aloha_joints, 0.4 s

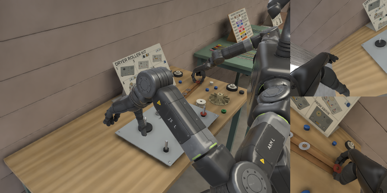R joints 94 100 -124 105 52 -29 45, 338 -547 20, 0 0 -100, 96 -27 0, 25, tips 16 26 124, 24 65 125, 6 66 125, -10 40 62, -21 39 56. L joints 59 73 -29 108 82 -86 14, 437 378 305, 0 0 -100, -97 25 0, 96, tips 15 12 123, 21 -106 124, 4 -106 125, -13 -107 122, -28 -104 102. Torso joints 359. Base. Camera 183 909 774, 30 -80 -52, -94 -34 -1
[1.027, 1.280, -0.506, 1.893, 1.423, -1.498, 0.245, 1.00, 0.015, 0.012, 0.123, 0.021, -0.106, 0.124, 0.004, -0.106, 0.125, -0.013, -0.107, 0.122, -0.028, -0.104, 0.102, 1.646, 1.746, -2.172, 1.834, 0.899, -0.514, 0.784, 0.26, 0.016, 0.026, 0.124, 0.024, 0.065, 0.125, 0.006, 0.066, 0.125, -0.010, 0.040, 0.062, -0.021, 0.039, 0.056, 0.359, 0.000, 0.000, 0.000]

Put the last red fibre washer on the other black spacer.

[1.027, 1.280, -0.506, 1.893, 1.423, -1.498, 0.245, 1.00, 0.015, 0.012, 0.123, 0.021, -0.106, 0.124, 0.004, -0.106, 0.125, -0.013, -0.107, 0.122, -0.028, -0.104, 0.102, 1.647, 1.742, -2.172, 1.835, 0.896, -0.517, 0.790, 0.10, 0.016, 0.042, 0.119, 0.023, 0.058, 0.123, 0.006, 0.058, 0.122, -0.010, 0.040, 0.058, -0.021, 0.040, 0.053, 0.359, 0.000, 0.000, 0.000]
